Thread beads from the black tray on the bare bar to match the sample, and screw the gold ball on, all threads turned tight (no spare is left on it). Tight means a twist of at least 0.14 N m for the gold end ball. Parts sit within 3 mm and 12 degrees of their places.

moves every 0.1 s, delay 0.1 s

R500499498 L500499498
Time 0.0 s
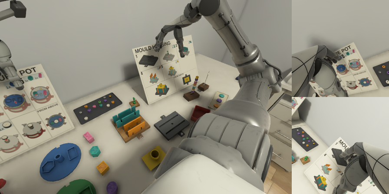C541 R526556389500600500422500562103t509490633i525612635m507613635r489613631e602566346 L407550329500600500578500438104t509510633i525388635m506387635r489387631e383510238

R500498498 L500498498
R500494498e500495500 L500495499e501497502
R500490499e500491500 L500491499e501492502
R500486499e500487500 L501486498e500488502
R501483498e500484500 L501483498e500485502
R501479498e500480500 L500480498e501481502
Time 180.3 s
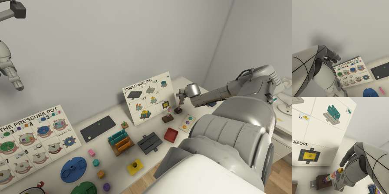C541 R568671433500600505477495597009t517533622i518570624m507547580r489544571e604567344 L407550329500600500578500438104t509510633i525388635m506387635r489387631e383510238

R503499498500454502500
R502498499500467502500
R501498499500483501500
R500498499500494501500t500501500i500498500
Rt501504500i501495500
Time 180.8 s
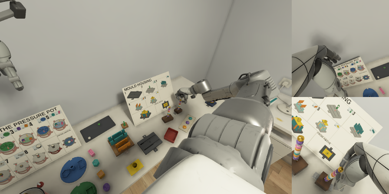C541 R568671433497600504432495573009t517533622i518570624m507547580r489544571e602572344 L407550329500600500578500438104t509510633i525388635m506387635r489387631e383510237

hold
Rt501504500i501495500
Rt500504500i500495500
Rt500499500i500499500
R500498498t500503499i500496498m500500499r500500499
Rt500507498i501493496m500500497r500500497
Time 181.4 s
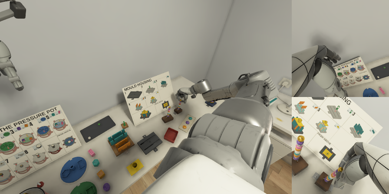C541 R568671433496600504432495573003t517536622i519565624m507547580r489544571e602572345 L407550329500600500578500438104t509510633i525388635m506387635r489387631e383510238

R500498498500503500500t501510496i502491495m500500496
R500498498500515500500t501509497r500500497
R501498498500529500500t501510497i502491496m500500497r500500497
R500498497501542500500t501509498i501491497m500500497r500500497
R499498497501552499500t501509497m500500497r500500497
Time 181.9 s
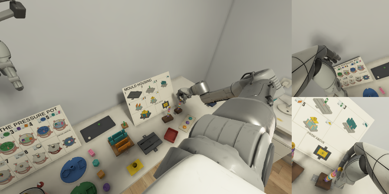C541 R568671433498600505475495597001t518538622i519563623m507547574r489544566e605569343 L407550329500600500578500438104t509510633i525388635m506387635r489387631e383510238

R499498497500557499500t501509497m500500497r500501497e489496512
R499499497500558499500
R499499498500558499500t500509497m500500497r500501497e477523517
R499499497500558499500
R499499497499558498500t500509497m500501497r500501498
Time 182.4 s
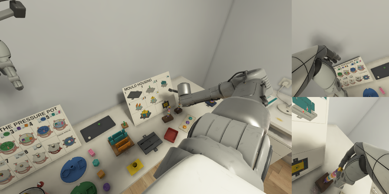C541 R569671433502600505574495568001t518538622i519563624m507547570r489545562e597575349 L407550329500600500578500438104t509510633i525388635m506387635r489387631e383510238

R498498497498558498500
R497498498499558499500t500509497m500501498r500501499e447541521
R497499498499556499500t500509497m500501499
R497499498499545498500t500509497
R497499497499533498500t501507498i501493497
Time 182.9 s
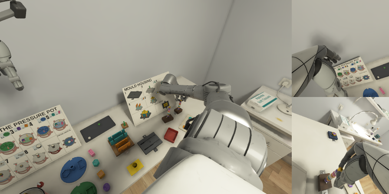C541 R568671432504600500599496485002t518538622i519563624m507548568r489546561e573593357 L407550329500600500578500438104t509510633i525388635m506387635r489387631e384510237

R498498497499518499500t500502499i500498499
Rt500499500i500501500m500499500
hold
Rt500499500i500501500
R500499498i500501500
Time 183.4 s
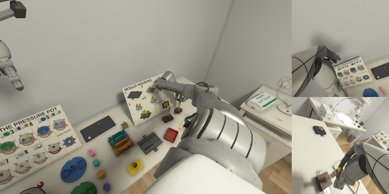C541 R568671432505600498595495470004t517536622i519565624m507548568r489546560e567595359 L408550329500600500578500438104t509510633i525388635m506387635r489387631e383510237

R500499498500501500500t500497500i500503500
Rt499496500i499504500
Rt500497500m500500502r500499501
Rm500499506r500498505
R501498498501497500500m500499509r500497507
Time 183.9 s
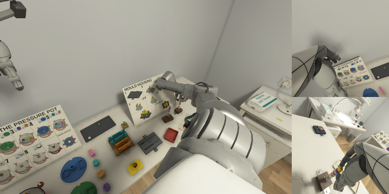C541 R568671432505600498595495469009t517532622i518569624m507547570r489545562e567595359 L408550329500600500578500438104t509510633i525388635m506387635r489387631e384510237

R501498499501485500500m500499508r500498507
R501498498500471500500m500500506r500500506e529488492
R502498497500458500500m500500502
R502498497500448500500m500501502
R502498498500443501500r500500501
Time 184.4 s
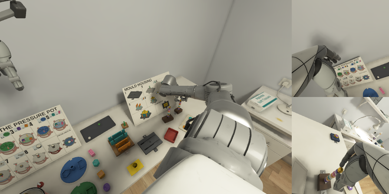C541 R568671432506600502592494539009t517532622i518570624m507547579r489544571e585587354 L408550329500600500578500438104t509510633i525388635m506387635r489387631e383510237

R501499498500442501500e540460485
R501499498500442501500
R500498499500442502500
R500498499500442502500
R501498499500442502500
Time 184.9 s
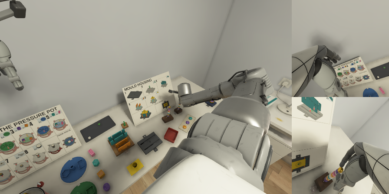C541 R568671433503600505520495598010t517532622i518570624m507547580r489544571e601568346 L407550329500600500578500438104t509510633i525388635m506387635r489387631e383510238

R501498499500442502500
R502498499500444502500
R502499498500455502500
R502498499501467502500
R501498499501482501500
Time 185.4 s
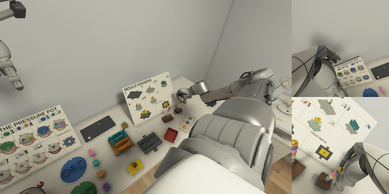C541 R568671433497600504436495577010t517532622i518570624m507547580r489544571e602570344 L407550329500600500578500438104t509510633i525388635m506387635r489387631e383510238

R501498498500494501500
hold
hold
Rt500502500i500498500
Rt501505500i501494500
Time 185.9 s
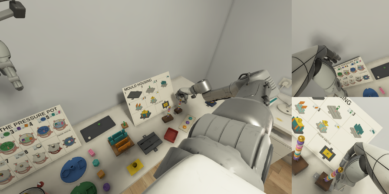C541 R568671433496600504432495573009t517532622i518569624m507547580r489544571e602571345 L407550329500600500578500438104t509510633i525388635m506387635r489387631e383510238

Rt501505500
Rt501505500i501494500
Rt500501500i500499500
Rt501506498i501493497m500500499r500500499
Rt501513495i502487493m500500497r500500497
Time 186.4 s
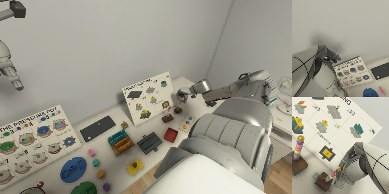C541 R568671433496600504432495573003t517537623i519565624m507547579r489544571e602571345 L407550329500600500578500438104t509510633i525388635m506387635r489387631e383510238

Rt502518493i503483490m500500496
R500498498500502500500t501517493r500500497
R500498498500511500500t501517493i503483491m500500497r500500497
R500498498500521500500t501517494m500500497r500500497
R499498498500532500500t501517494m500500497r500500497
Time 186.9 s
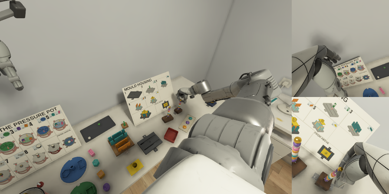C541 R568671433497600504445495583001t518538622i519563623m507547574r489544566e603570343 L407550329500600500578500438104t509510633i525388635m506387635r489387631e383510237

R499498497501540500500t501517494m500500497r500501497
R499498497501543499500t501517493i503484492m500500497r500501497e497493504
R500498498500543499500t502518493m500500497r500501497
R499498499500543499500t501518493m500500497e486501513
R499498497500544499500t501518493m500501498r500501498
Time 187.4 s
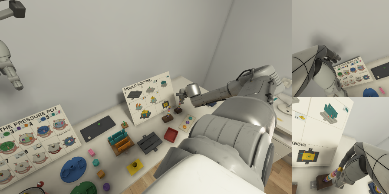C541 R568671433500600505519495598001t518538622i519563623m507547569r489545562e602567346 L407550329500600500578500438104t509510633i525388635m506387635r489387631e383510238

R499499497500544499500t501517493
R499498497500543499500t501517493m500501499r499502499e479528512
R498498497500543499500t501517493
R498499498500544499500t501517493
R498499499499544499500t501517493e463534516
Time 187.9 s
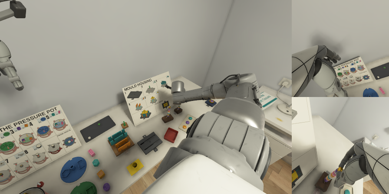C541 R568671432503600504584495553001t518538622i519563623m507548568r488547560e592580351 L407550329500600500578500438104t509510633i525388635m506387635r489387631e383510238

R498498499499544499500t501517493
R498498499499543499500t501518493
R498499498499542499500t501517493
R498499498499535499500t501517493
R498498498500525499500t501513495i502488494
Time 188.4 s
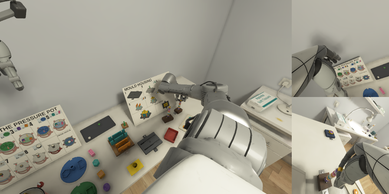C541 R568671432504600499598496481001t518538622i519563623m507548568r488547560e572593358 L407550329500600500578500438104t509510633i525388635m506387635r489387631e384510237

R499498498500513499500t500505498i500496498
R500498498500505499500t500499500i500501500
R500498497500501499500
Rt500499500
R500499498i500501500
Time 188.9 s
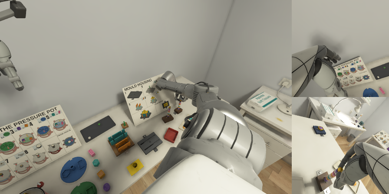C541 R568671432505600498595495469004t517536622i519565624m507548568r488547560e567595359 L408550329500600500578500438104t509510633i525388635m506387635r489387631e383510237

Rt500498500i500503500
Rt499496499i499504499
Rt500497500m500500501
Ri500502500m500499506r500498505
R501498498500498500500m500498508r500499505
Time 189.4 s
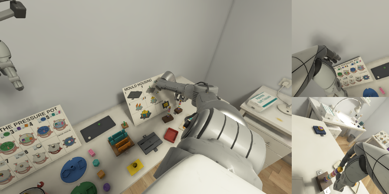C541 R568671432505600498595495469010t517532622i518569623m507548569r488546561e567595359 L408550329500600500578500438104t509510633i525388635m506387635r489387631e384510237

R501498498500488500500m500498508r500499506
R501498498500475500500m500500506r501499505e525490493
R502498498500463500500i499500500m500501504r501499505
R502498498500455501500r501498504
R501499498500451501500m500500502e542470485
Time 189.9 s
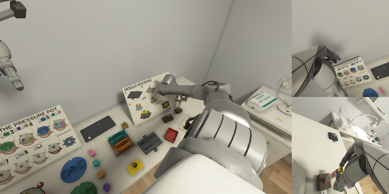C541 R568671432506600501598494520010t517532622i518569624m507547579r489544570e583588354 L408550329500600500578500438104t509510633i525388635m506387635r489387631e384510237

R501498498501450501500r500499501
R501498498501451501500
R500498498500452501500
R500498499500460501500
R501498499500471502500e512482493
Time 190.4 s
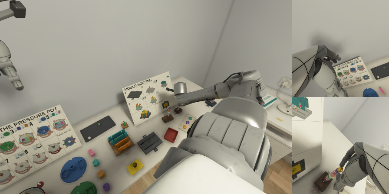C541 R568671433504600504543494590009t517532622i518569624m507547580r490543571e598571348 L407550329500600500578500438104t509510633i525388635m506387635r489387631e383510238

R501498499500485502500
hold
R500498499501499501500
hold
hold
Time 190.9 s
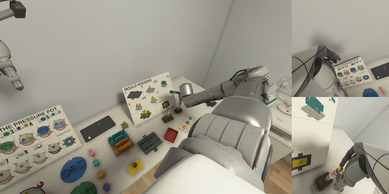C541 R568671432502600505535495593009t517532622i518569624m507547580r490543571e600568347 L407550329500600500578500438104t509510633i525388635m506387635r489387631e383510238

R500498499
Rt500501500i500498500
Rt501505500i501495500
hold
Rt501505500i501495500
Rt501505500i500495500
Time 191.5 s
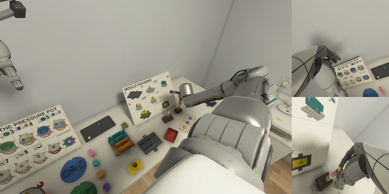C541 R568671433502600505535495593003t517537622i519565624m507547580r490543571e600568347 L407550329500600500578500438104t509510633i525388635m506387635r489387631e383510238

Rt500505498i500494497m500500499r500500499
Rt501511496i502488494m500500497r500500497
Rt501517493i503484490m500500496
Rt501516493r500500497
Rt501517494i503484492m500500497r500500497
Rt501517494m500500497r500500497
Rt501517494m500500497r500500497
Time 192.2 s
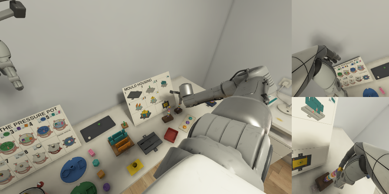C541 R568671432502600505535495593001t518538622i519563623m507547575r490543566e600568347 L407550329500600500578500438104t509510633i525388635m506387635r489387631e383510238

Rt501517494m500500497r500501497
R500498499500502500500t501516493m500500497r500501497
R500498498500510500500t501516493m500500497r500501497
R500498498500519500500t501516493m500500497
R499498499500529500500t501516494m500501497r500501499
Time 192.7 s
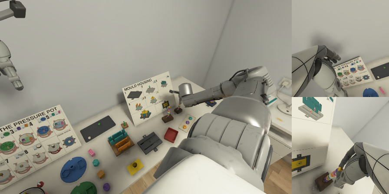C541 R568671433502600504549495587000t518539622i519563623m507547570r490545561e599571348 L407550329500600500578500438104t509510633i525388635m506387635r489387631e383510238

R499499498500534500500t501516494r499502499e481524510
R498498498500530499500t501516494m500501499
R499498498500523499500t501516494m500501499
R499499498500513499500t501516494
Rt501516493
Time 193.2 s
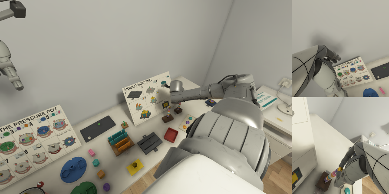C541 R568671432504600503582495557001t518538622i519563623m507548568r489546560e592580351 L407550329500600500578500438104t509510633i525388635m506387635r489387631e384510237

Rt501517493
R500498498t501517493
R500498498500502500500t501516494
R500498499500512500500t501516494
R500498499500522500500t501516494
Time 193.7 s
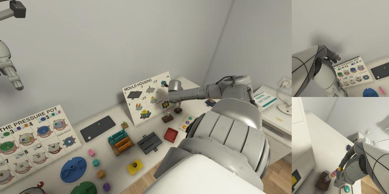C541 R568671432505600503584495553001t518538622i519563623m507549567r489547560e590581352 L407550329500600500578500438104t509510633i525388635m506387635r489387631e383510238

R499498499500525500500t501517493
R499498498500523500500t501517493
R500498498500514499500t501516493
Rt501516494
Rt501516494
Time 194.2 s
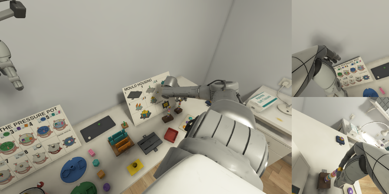C541 R568671432505600501598495521001t518538622i519563623m507549567r489547560e583588354 L407550329500600500578500438104t509510633i525388635m506387635r489387631e384510237

Rt501516494
R500499499500502500500t501516493
R500499499500512500500t501517493
R500498499500522500500t501516494e475511510
R499498499500525500500t501516494
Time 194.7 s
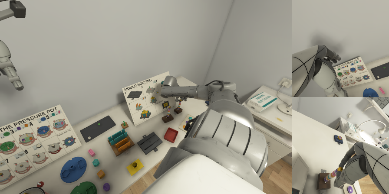C541 R568671432505600500599495510001t518538622i519563623m507549567r489547560e578590356 L407550329500600500578500438104t509510633i525388635m506387635r489387631e383510238

R499498498500523500500t501516494
R499498498500514500500t501517493
R500498498t501517493
Rt501517493
Rt501517493
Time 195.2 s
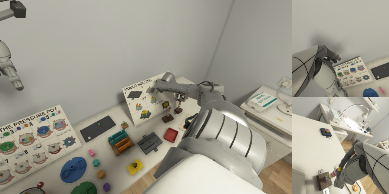C541 R568671432505600499599495483001t518538622i519563623m507549567r489547560e572593358 L408550329500600500578500438104t509510633i525388635m506387635r489387631e384510237

Rt501517493
R500498498500502500500t501517493
R500498499500511500500t501517493
R500498499500520500500t501517493
R499498498500523499500t501517493
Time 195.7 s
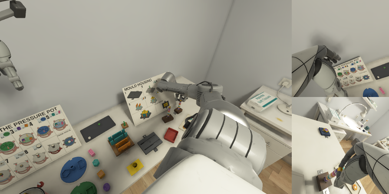C541 R568671432504600498596495473001t518538622i519563623m507549567r489547560e567595360 L407550329500600500578500438104t509510633i525388635m506387635r489387631e383510238

R499498498500521499500t501516493
R500498498500513499500t501516494
R500498497t501516494
Rt501516494
Rt501516494
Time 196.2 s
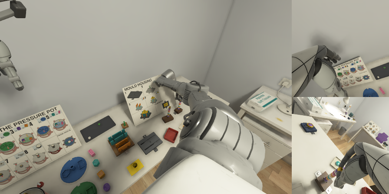C541 R568671432505600497587494450001t518538622i519563623m507549567r489547560e558596362 L408550329500600500578500438104t509510633i525388635m506387635r489387631e384510237

Rt501517493
Rt501517493
Rt500513496i502488494
Rt500504499i501496498
Rt500499500i500501500
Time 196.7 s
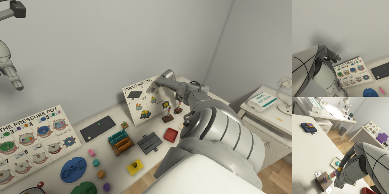C541 R568671432505600497587494450002t518538622i519563623m507549567r489547560e558596362 L408550329500600500578500438104t509510633i525388635m506387635r489387631e384510237

hold
Rt500499500
Ri500501500
Rt500498500i500503500
Rt499496499i499504499
Rt499497499
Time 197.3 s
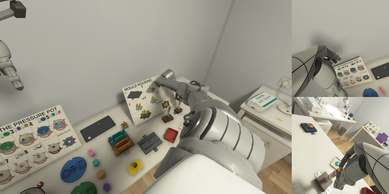C541 R568671432505600497587494450007t517534622i519568623m507549567r489547560e558596362 L408550329500600500578500438104t509510633i525388635m506387635r489387631e384510237

Rt500498500m500499505r500498505
R500498498500498501500i500501501m500498508r500499506
R501498498500487501500i500500501m500498508r500499506
R502498498501474500500m499500507r501499506
R502499497501461500500m499500505e546488487
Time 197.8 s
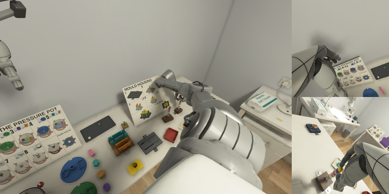C541 R568671432505600499597494475009t517532622i518569624m507547577r489544569e567595359 L408550329500600500578500438104t509510633i525388635m506387635r489387631e384510237

R502499497500453500500r500499503
R502498497500449500500
R501498497500448501500r500500501
R500499498500448501500m500501501r500500501e539464485
R500499498500450501500
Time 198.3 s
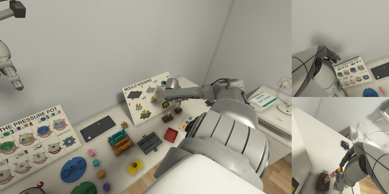C541 R568671433506600503582494557009t517532622i518569624m506547579r489544571e591580352 L407550329500600500578500438104t509510633i525388635m506387635r489387631e383510238

R501498498500458502500
R501498498500470502500
R501498498500484501500
R501499499501494501500
R500499499
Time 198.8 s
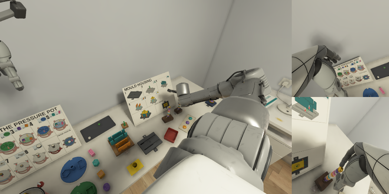C541 R568671433503600504547495588009t517532622i518569624m506547580r489544571e599571348 L407550329500600500578500438104t509510633i525388635m506387635r489387631e383510238

hold
Rt500501500i500498500
Rt501504500i501495500
hold
Rt501504501i501494500
Rt501504501i500495500
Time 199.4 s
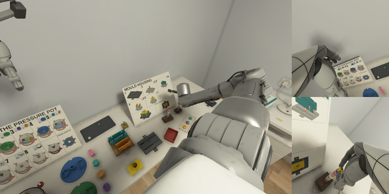C541 R568671432503600505547495588004t517536622i519565624m506547580r489544571e599571348 L407550329500600500578500438104t509510633i525388635m506387635r489387631e383510238

Rt500502499i500497498
Rt501509496i501491495m500500497r500500498
Rt502515493i503485491r500500497
Rt501517493i503484491m500500496r500500497
Rt502517494i503484492m500500497r500500497
Rt501517494m500500497r500500497
